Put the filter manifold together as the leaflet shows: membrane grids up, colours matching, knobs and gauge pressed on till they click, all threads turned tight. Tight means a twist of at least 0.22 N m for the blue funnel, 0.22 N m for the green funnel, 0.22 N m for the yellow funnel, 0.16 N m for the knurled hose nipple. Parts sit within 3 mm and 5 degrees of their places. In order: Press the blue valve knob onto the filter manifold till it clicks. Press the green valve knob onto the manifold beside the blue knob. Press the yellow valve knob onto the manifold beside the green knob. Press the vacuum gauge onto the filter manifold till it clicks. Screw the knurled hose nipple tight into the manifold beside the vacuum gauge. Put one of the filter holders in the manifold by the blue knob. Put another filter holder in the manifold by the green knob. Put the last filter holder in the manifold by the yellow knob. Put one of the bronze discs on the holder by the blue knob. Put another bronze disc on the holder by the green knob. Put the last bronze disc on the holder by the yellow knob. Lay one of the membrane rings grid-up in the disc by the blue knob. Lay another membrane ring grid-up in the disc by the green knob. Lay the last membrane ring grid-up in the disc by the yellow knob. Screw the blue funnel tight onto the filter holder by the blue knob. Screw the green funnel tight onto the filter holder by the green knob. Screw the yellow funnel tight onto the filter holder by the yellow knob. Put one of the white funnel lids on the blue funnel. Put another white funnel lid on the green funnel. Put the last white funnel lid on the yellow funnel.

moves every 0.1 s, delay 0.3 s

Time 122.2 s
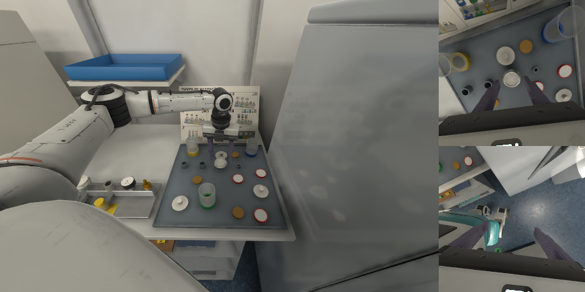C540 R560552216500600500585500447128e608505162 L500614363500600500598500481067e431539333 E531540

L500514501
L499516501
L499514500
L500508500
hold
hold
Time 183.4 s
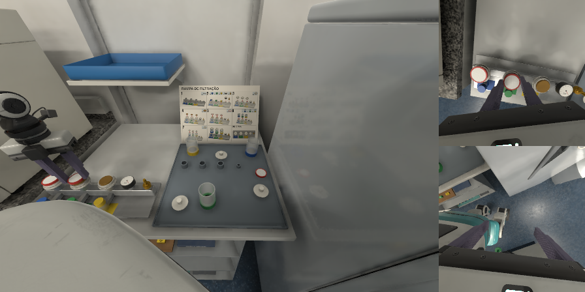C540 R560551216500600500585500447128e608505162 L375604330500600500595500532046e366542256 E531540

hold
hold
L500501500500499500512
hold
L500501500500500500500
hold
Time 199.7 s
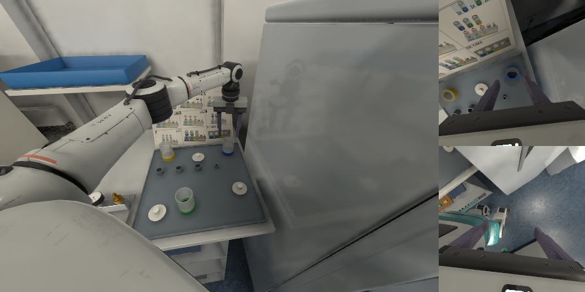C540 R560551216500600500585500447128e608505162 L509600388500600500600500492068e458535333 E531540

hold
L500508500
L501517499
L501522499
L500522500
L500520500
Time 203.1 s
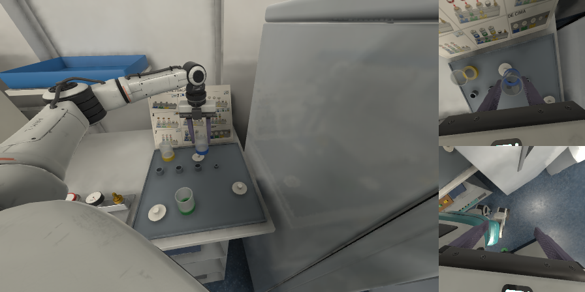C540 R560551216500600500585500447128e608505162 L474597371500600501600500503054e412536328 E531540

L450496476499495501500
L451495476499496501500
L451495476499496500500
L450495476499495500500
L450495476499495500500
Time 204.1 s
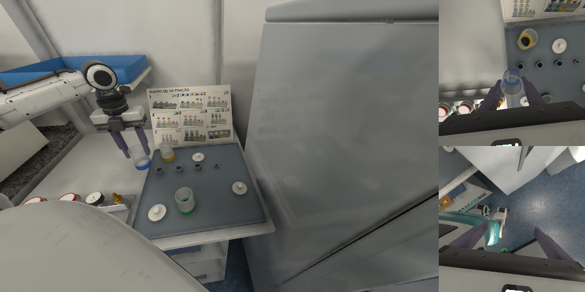C540 R560551216500600500585500447128e608505162 L420591345500600500598500521054e372539288 E531540

Re500500499 L451495476499495501500e491488456
L451495477500495500500e494482454
L451495477500496500500e498478458
L451494476500496501500e501480462
L451494476500495501500
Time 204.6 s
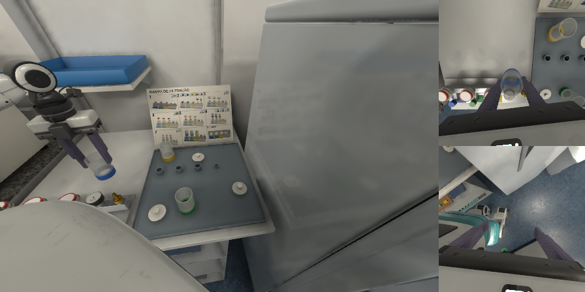C540 R560551216500600500585500447128e608505162 L395589334500600500596500529054e366538269 E531540

L451494477500495501500
L450495476500495501500
L451495476500495501500
L451495476500496500500
L451496477499496500500e502500490
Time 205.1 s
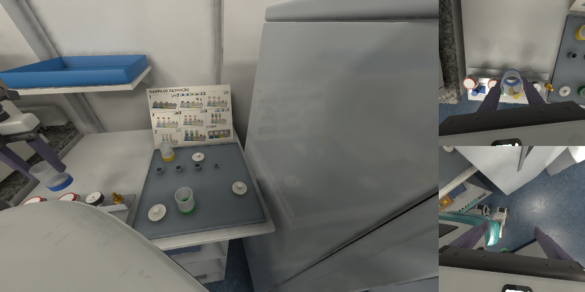C540 R560551216500600500585500447128e608504162 L366585320500600500593500538054e367530245 E531540

L452498477499494501500e501501494
L454501478500494501500
L464507483
L477513489500499501500
L489512495
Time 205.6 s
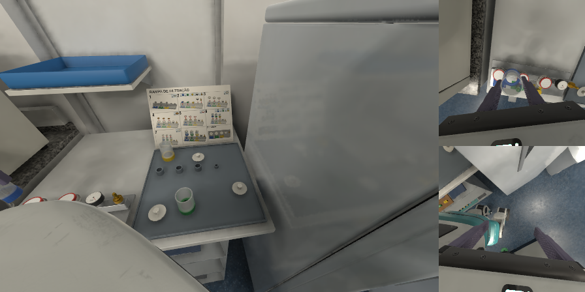C540 R560551216500600500585500447128e608505161 L342584308501600500589499546054e368530240 E531540

L497506499
L500502500
hold
hold
hold
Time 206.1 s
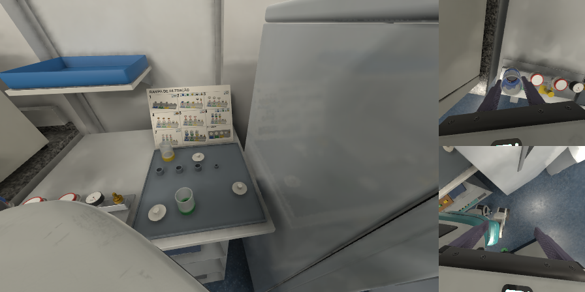C540 R560551216500600500585500447128e608505161 L333588304500600500588500547054e368532239 E531540

hold
L500504500
L500508500
L500510500
L500510500
L500506500
L500502500
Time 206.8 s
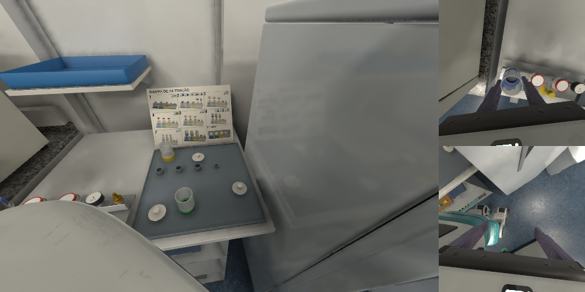C540 R560551216500600500585500447128e608505162 L333591304500600500588500547054e368533238 E531540

hold
hold
L500502500499520500500
L500502500499541500500
L500502500500549500500
L500502499500550500500
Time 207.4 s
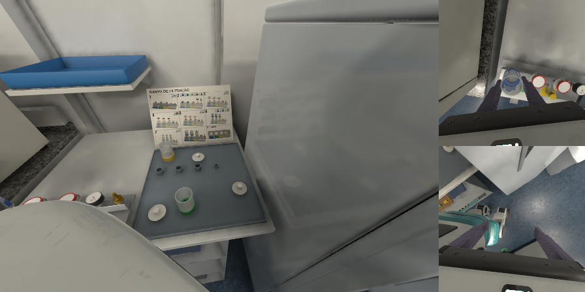C540 R560551216500600500585500447128e608505162 L333593304500600500593500537054e368534238 E531540

L500501500500550500500
L500501500500550500500
L500501500500550500500
L500501500500550501500
L500501500500549500500
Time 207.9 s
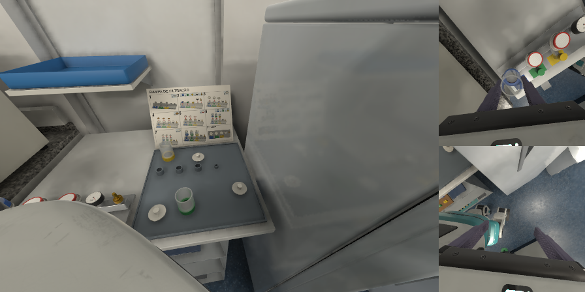C540 R560551216500600500585500447128e608505162 L333593304500600500590500456054e368534238 E531540

L500501500500549500500
L500501500500549500500e500503500
L500501500500549500500
L500501500500549500500
L500500500500549500500
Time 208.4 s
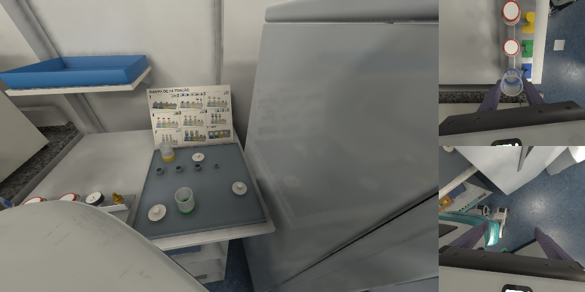C540 R560551216500600500585500447128e608505162 L333593304500600500509500400054e368534238 E531540

L500500500500549500500
L500500500500546500500
L500500500500529500500
hold
hold
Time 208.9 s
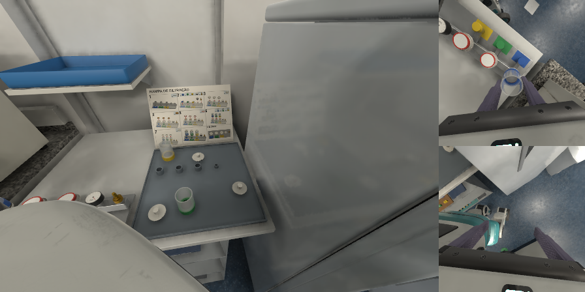C540 R560551216500600500585500447128e608504162 L333592304500600500427500431054e368534238 E531540

L500500500500500500500
hold
hold
L500500500500500500511
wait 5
L500500500500489500500
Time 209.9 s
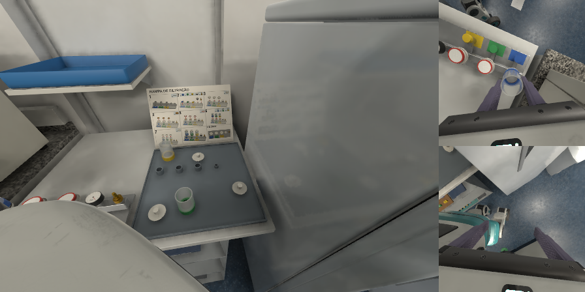C540 R560551216500600500585500447128e608504162 L333592304500600500421500438054e368534238 E531540

L500500500500468500500
L500500500500453500500e500502500
L500500500500449500500
L500500500500449500500
L500500500500449500500
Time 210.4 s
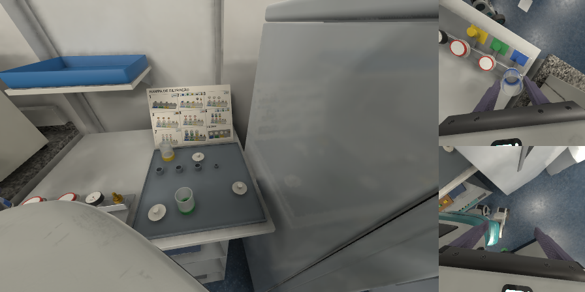C540 R560551216500600500585500447128e608504162 L333592304500600500437500422065e368534238 E531540

L500500500500449500500
L500500500500448500500
L500500500500448500500e500503499
L500500500500449500500
L500501500500449500500
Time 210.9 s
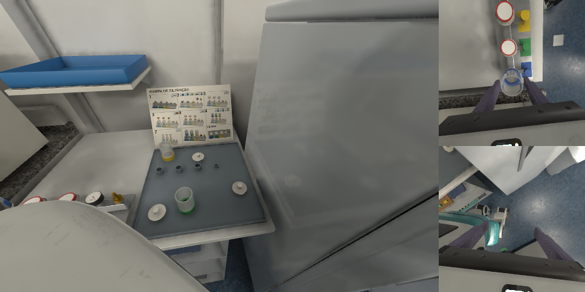C540 R560551216500600500585500447128e608504162 L333592304500600500537500407065e368533238 E531540

L500501500500449500500
L500500500500449500500
L500499500500448500500
L500500500499448500500
L500500500500449500500
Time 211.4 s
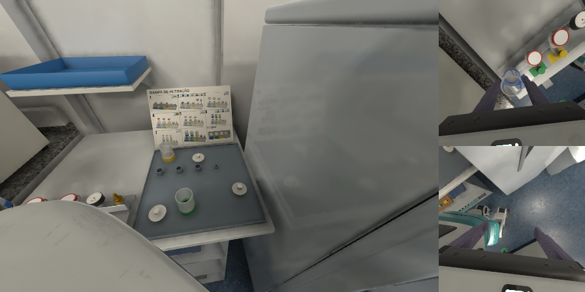C540 R560552216500600500585500447128e608505161 L333594304500600500598500478065e368535238 E531540

L500500500500449500500
L500500500500449500500
L501500500500449500500
L501500500500448500500
L500500500500448500500e500503500
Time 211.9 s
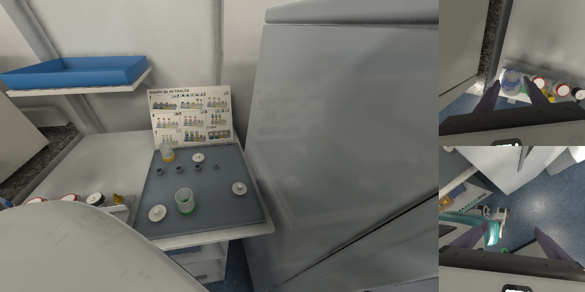C540 R560552216500600500585500447128e608505162 L333594304500600500573500568065e368534238 E531540

L499500500500449500500
L500500500501449500500
L500500500500449500500
L500500500500449500500
L500500501500448500500
